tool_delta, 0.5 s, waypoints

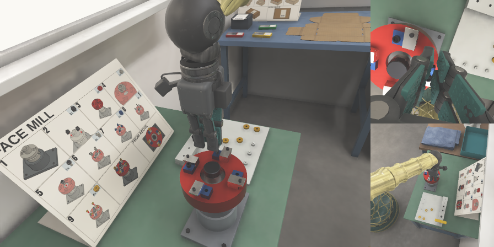R 2 327 366, 0 100 0, 47 -1 88, 8. Base. Camera 522, -8 61 79, 99 14 0

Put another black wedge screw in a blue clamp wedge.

R501499512500500500492 B500500500
